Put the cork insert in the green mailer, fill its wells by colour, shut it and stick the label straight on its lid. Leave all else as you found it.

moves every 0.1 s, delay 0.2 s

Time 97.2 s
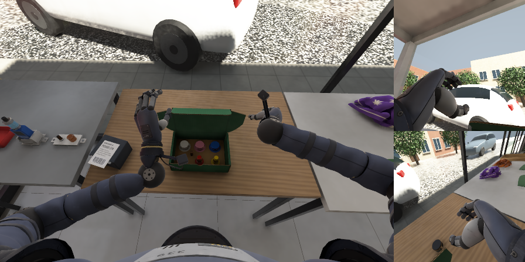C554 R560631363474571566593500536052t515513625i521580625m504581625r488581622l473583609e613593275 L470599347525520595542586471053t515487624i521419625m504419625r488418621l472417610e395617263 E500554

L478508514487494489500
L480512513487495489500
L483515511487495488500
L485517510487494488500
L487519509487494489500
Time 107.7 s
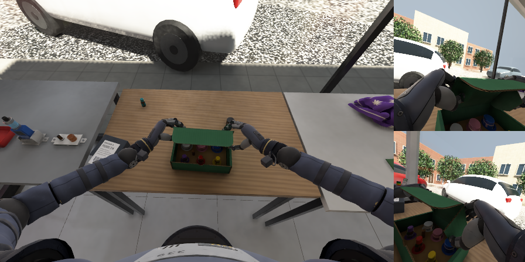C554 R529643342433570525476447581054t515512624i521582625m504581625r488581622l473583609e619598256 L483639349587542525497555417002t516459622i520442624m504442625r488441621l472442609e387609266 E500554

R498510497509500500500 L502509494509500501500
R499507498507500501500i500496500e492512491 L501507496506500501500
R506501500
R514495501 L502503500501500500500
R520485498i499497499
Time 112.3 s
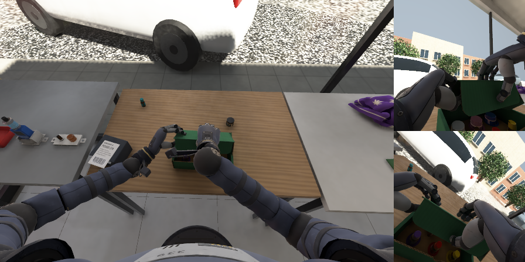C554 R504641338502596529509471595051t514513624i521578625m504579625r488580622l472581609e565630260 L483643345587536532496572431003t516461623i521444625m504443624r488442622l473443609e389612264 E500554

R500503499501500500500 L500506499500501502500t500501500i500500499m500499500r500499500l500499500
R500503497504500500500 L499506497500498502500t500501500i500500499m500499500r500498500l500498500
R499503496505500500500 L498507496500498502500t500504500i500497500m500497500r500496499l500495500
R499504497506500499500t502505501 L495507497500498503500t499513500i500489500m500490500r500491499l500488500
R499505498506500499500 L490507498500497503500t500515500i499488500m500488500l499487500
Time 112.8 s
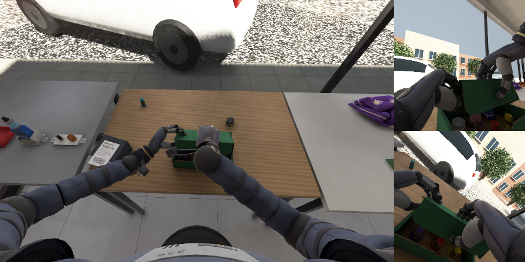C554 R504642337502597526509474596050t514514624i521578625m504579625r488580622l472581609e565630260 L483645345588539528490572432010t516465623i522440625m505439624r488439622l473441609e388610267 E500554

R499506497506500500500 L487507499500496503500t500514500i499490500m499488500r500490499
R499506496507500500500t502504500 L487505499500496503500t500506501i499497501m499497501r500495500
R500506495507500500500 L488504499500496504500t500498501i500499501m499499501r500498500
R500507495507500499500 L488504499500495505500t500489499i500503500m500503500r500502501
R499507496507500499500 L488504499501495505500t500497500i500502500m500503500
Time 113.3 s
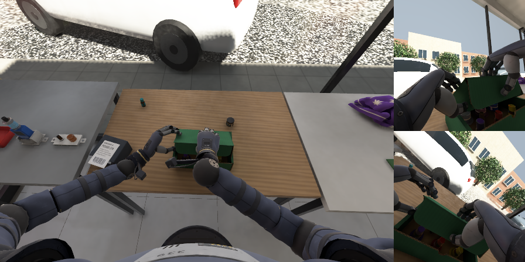C554 R503645335503593538509462592048t515516625i521579625m504579625r488580622l472581609e567631255 L477649344583544534490572431040t515481624i521427625m504425625r488426621l472427609e386610263 E500554

R499507496506500500500 L487504500501496505500t500494499i500505499m500502500
R499510494506500500500t502502499m500498500e506500493 L485501502499498505500t500503501i500501500m500502500r500501500
R499512493506500499500t502501499m500499500l500501500 L482498502496501507500t500498500i500504500m500504500r500504500l500505500
R499511493 L484495500494504510500t500491500i500511500m500512500r500512500l500513500
R499509493499500500500t501499500i501500500m499500500r500502500l500502500 L490494496493505513500t500490500i500511500m500512500r500512500
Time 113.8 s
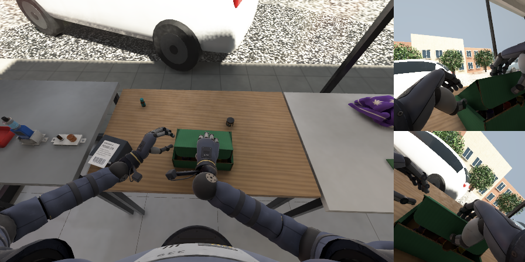C554 R503649333504587549508451587049t515516624i521580625m504580625r488580622l472581609e570632251 L469651344576553539487570430030t515475624i521430625m504429625r488428622l472427609e383609258 E500554

R499505495495500501500l500502500 L496493494493505515500t500497500i500501500m500501500r500506500l501504500
R499502497492500501500t501498500i500501500m500501500r500504500l500504500 L501493493492506515500t501489497i500505498m500502499r500503500l501502500
R500502497491500501500t500497501i500501500 L504494493491506515500t500499500i500501500m500501500
R500501497492500501500t499495500i500502499m500501499r500504500l500504500 L504494493491505516500t501492498i500507499m500505499
R500501497493500501500t499496500i500502500m500501500r500503500l501501500 L504494493492505516500t501486494i499509497m500506498
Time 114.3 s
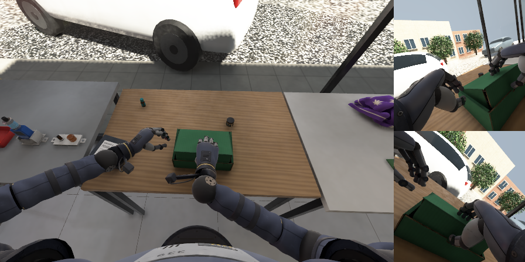C554 R503651330504590543509457590056t516513624i521583626m504584626r488583622l472585609e570632249 L465648341562575523463554424009t516463623i521440625m504438625r488440622l473438609e374597261 E500554

R500501496493500501500t499495500i500504500m500502500r500504500l500503500 L505494492492506515500t500501500i500501500m500501500
R499501494494500500500i499503500m500501500r500504500l501501500 L504494492491506515500t500496499i500502499m500501500
R499502493495500500500t500496500i499504500m500501499r500504500l500504499 L505494493491506516500t499509503i500496501m500497501
R499503492495500500500t500496500i499503500m500500499r500504500l500503499 L506495493492506516500t500499500i500501500m500501500
R500503491496500501500t500495500i500504500m501501500r500504500l500505498 L507496493492506515500t499507503i500496502m500498501
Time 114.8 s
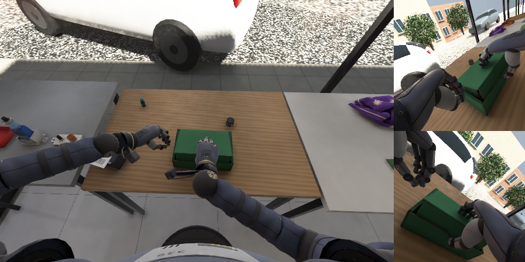C554 R503652327503595532509468594070t515506625i521590625m504591626r488588622l473589609e568632249 L466646336538592504443527422000t516458622i521445624m504442624r488441622l473439609e371585270 E500554

R500503488496500501500i500503500r500503500l500503499e502500497 L507497494492506515500t500498500i501500500m500501500
R499503486497500500500t500496500i500503500m501501500r500504500l500504499 L510498495491506516500t501493498i500503499m500502500
R499502486498500500500 L520501495492505516500t500502500i500499500m500500501
R499502487498500500500i500499500m500498500 L529504494492505514500t500505502m500499501
R500502492 L528505495494504511500m500499500
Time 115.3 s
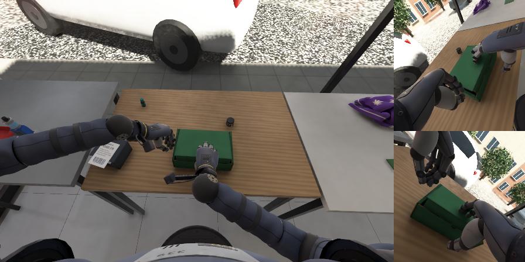C554 R502654321502597525509475596082t515500625i521596625m504597625r488594622l473594607e568633248 L470644332508599487431496428000t516458622i521445624m504443625r488441622l473439609e377581283 E500554

R500501497i501497501m499496501 L522505498496503508500t500503501
Rm499495501 L512503499498501504500
hold
Ri500498500
Rm500496500
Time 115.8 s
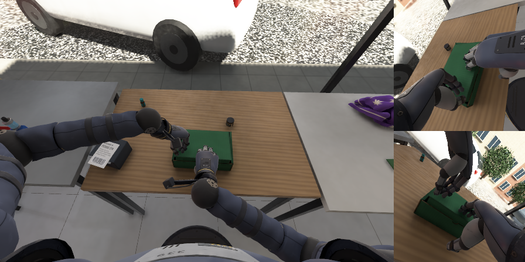C554 R502654318502597524509476597082t515499625i521595626m504596625r488595622l473594607e568633245 L480647330492597478429479432008t515465624i521442625m504442625r488441622l473439609e391584296 E500554

R500501500m500496500 L500502500
R500504500 L501509500
R500506500m500496500 L502515500500499500500
R500507500i500501500 L502514500
R500509499m501496500 L501510500
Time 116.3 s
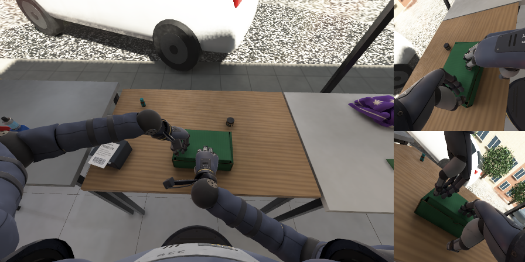C554 R502655318502597524509475597080t515499625i521594626m503595625r488595622l473594607e568633245 L481649330492597479430480432008t515465624i521442625m504442625r488441622l473439609e392585296 E500554

R500511499 L499509500
R500513500 L499511499m500498501
R500515501i499500500m501495502 L498513499i500496502
R500517501m501494502 L497516498i500494503m500496502
R501519501m501494503 L497518498i501493503m500495503
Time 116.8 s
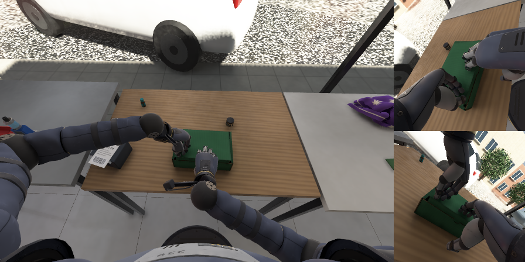C554 R501656319502596527509473596082t515499625i521595625m503596624r488595622l473595607e568633245 L482652331494598480430481431005t515465624i521446623m504444624r488441622l473439609e393588297 E500554

R501520501i500499500m502493503 L497521498t500499500i501491503
R501521502m502492504 L496522498i501490504m500494504
R501522503m502491504 L496523497t500498500i501488504m499493504
R501522503i500496501m502490505 Li501487504m499492504
Rm502489505 L496523497t500497499i501486504m499491504
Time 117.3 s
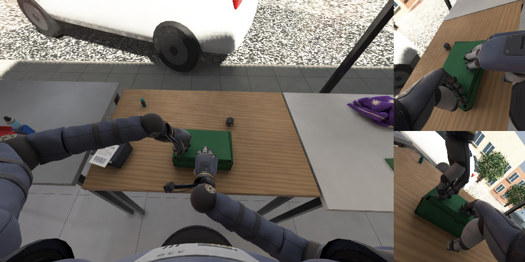C554 R501657320503595531509469595084t515499625i521597625m503598623r488595622l473595607e569633246 L482652333494598481430482431005t515466625i521448624m504445624r488441622l473439609e394588299 E500554

Ri500495501m503488505 Li501484504m499490504
Rm503487504 Li502483505m499490505
Ri500494501m503486504 Lt500496500i502482505m499489505
R501523504m503486504 L496524498i502481505
R501524504i500494501m503485504 Li502480505m499488505
Rm503485504 Lt500496499i502479505m499487506
Ri500494501m503484504 L497525498i502478505
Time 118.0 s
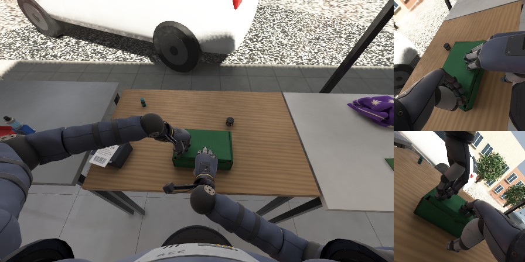C554 R501657320503595533510467594083t515499625i521596625m503598624r488595622l473595607e569633245 L482652333494598481430482431005t515466625i521447624m504445624r488441622l473439609e394588299 E500554

R501525503m503484504 Li502477505m499487506
Rm503483504 Li502476505m499486506
Ri499494501 Li502475505m499485506
Rm503482504 Li503474505
Ri499493500 Li503473505m499484507
Rm503481503 Lt500497499i503472505
Li503471505m499483507
Rm502480503 Li503470505
Ri500496501m502480502 Li503469505m499482507
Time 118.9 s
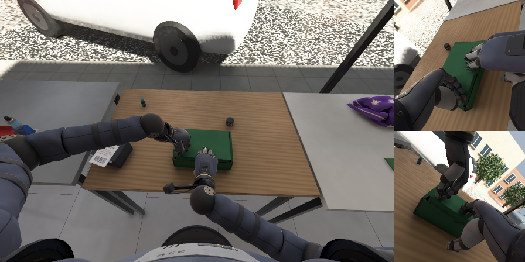C554 R502657320503594534510466594081t515499625i521593625m504597625r488595622l473595607e569633245 L482652333494598481430483431003t515463624i521447624m504444624r488441622l473439609e394588299 E500554

Lt500502500i503468504
Rm503479502 Li503467505m499481508
Lt500502501i503466505
Lm499480508
Ri500497501m502478502 Li503466503
Ri500497500m502478501 Li503465503m499480507
R501526503 L498525499i503464503
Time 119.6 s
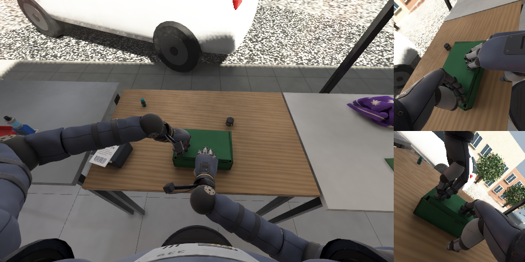C554 R502657321503594533510466594081t515499625i521593626m504597625r488595622l473595607e569633246 L482652333494598482430483431005t515464625i521446625m504443625r488441622l473439609e393588299 E500554

Rm502477501 Lm498479507
Ri500498500
hold
Ri501499501 Lm498479507
Rm503477501
Lm499478507
Ri500499500m502476501
R500526502m502476501
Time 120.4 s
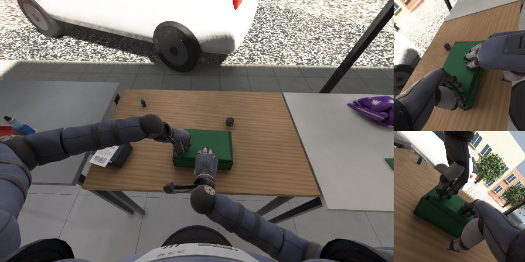C554 R502657321503594533510466594081t515499625i521593626m504596625r488595622l473595607e569633246 L482652333494598482430483431007t515464625i521443625m504442625r488441622l473439609e393588299 E500554

Ri499500500
hold
Rm502475501 Li502468503
Ri501500500 Lm498478507
hold
Ri500501500 Lm499477507
Ri500501500m502474500
hold
R501526503 Li502470504
hold
R501527502m502474500
hold
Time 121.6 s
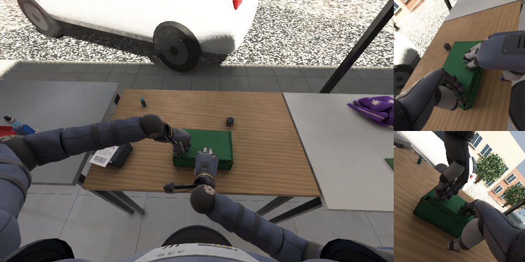C554 R502657321503594533510466594081t515499625i521594626m504595625r488595622l473595607e569633246 L482652333494598482430483431007t515464625i521442625m504441625r488441622l473439609e393588298 E500554

Lm499479507
Li503469502
hold
Rm503475501
Lm499480507
hold
Rm502475501
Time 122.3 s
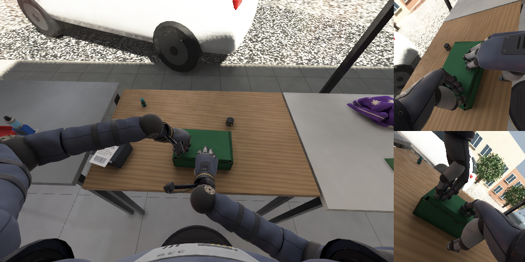C554 R502657321503594534510466594081t515499625i521594626m504595625r488595622l473595607e569633246 L482652333494598482430483431008t515464625i521441625m504441625r488441622l473439609e393588298 E500554

Li502472503
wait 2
Li502473503
hold
Rm502476502 L498524500
hold
Ri499500500
Ri499500500 Li501474503
R500526502i499500499 Lm499480506
hold
R500527502 Lm499481506
Ri501500500m502475501
Ri501500501 L498524500i501475503
L498525500
hold
Ri500499500
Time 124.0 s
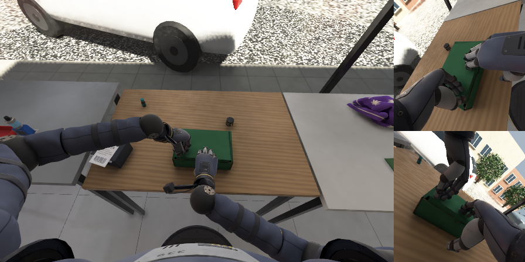C554 R502657321504594534510466594082t515499625i521595625m504596625r488595622l473595607e569633246 L482652333494598482430483431008t515464625i521441625m504441625r488441622l473439609e393588298 E500554

hold
Li502476504
hold
Li502476503
hold
Ri500499500 Lm500483506
hold
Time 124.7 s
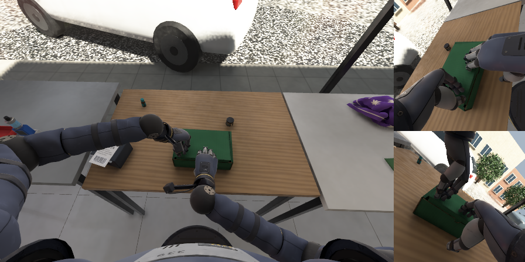C554 R502657321503594534510466594081t515499625i521595625m504596625r488595622l473595607e569633246 L482652333495598482430484431008t515464625i521443626m504440626r488441622l473439609e393589298 E500554

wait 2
L497525499
Li501474503m499483507
hold
Ri500499501 Lm499483507
hold
Lm499483507
hold
Rm501476502
Lm499484507
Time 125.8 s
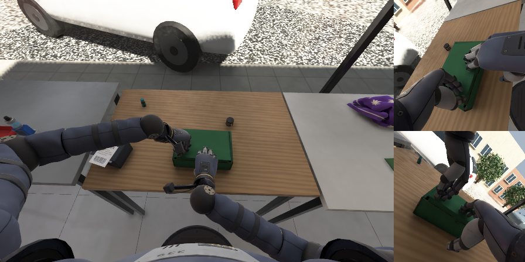C554 R502658321503594533510466594081t515499625i521595626m504596625r488595622l473595607e569633245 L482653333494598482430483431008t515464625i521441625m504441625r488441622l473439609e393589298 E500554

R500527502i500499500 L496525499
R501527502 Li502475504
Ri500499499m502475501 Lm500484507
hold
L497526499i502475503
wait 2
Li502475502
Lm499484506
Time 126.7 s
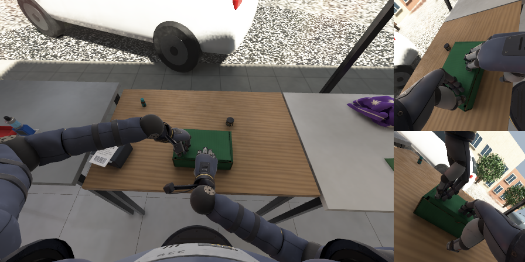C554 R502658321503594534510466594081t515499625i521594625m503596625r488595622l473595607e569633246 L482653333495598482430484431007t515464625i521442626m504441626r488441622l473439609e393589298 E500554

Ri500499501m503475501
Ri500500501
hold
hold
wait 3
Lm499483507
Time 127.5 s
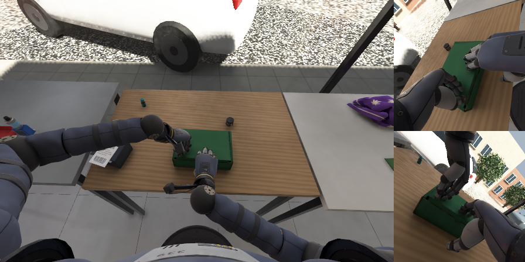C554 R502658321503594533510466594081t515499625i521594626m504595625r488595622l473595607e569633245 L482653333494598482430484431008t515464625i521441625m504442625r488441622l473439609e393589298 E500554

hold
Li502477504
hold
Li501478504m499482507
Ri500500499m502476501
hold
hold
Lm500482506
Li502479503
Ri500500501
hold
Rm501476502
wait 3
